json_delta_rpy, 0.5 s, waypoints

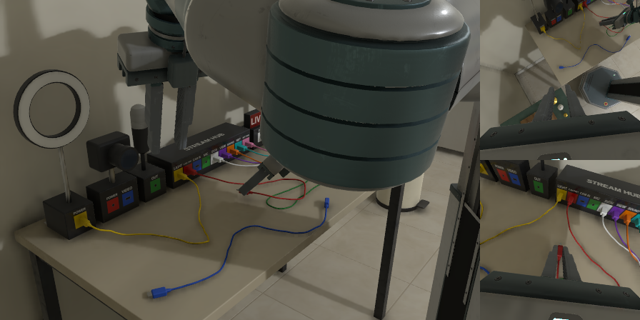R 389 -364 794, 59 -29 -75, -44 -90 0, 13. L 507 194 1161, 16 -30 -94, -89 -46 0, 28. Base. Camera 397 848 1425, 1 -91 -41, -100 -1 0

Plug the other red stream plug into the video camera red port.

{"right": {"position": {"x": 103.5, "y": 48.9, "z": 52.2}, "rotation": {"roll": -0.2, "pitch": 0.1, "yaw": -4.6}, "grip": 0.00}}
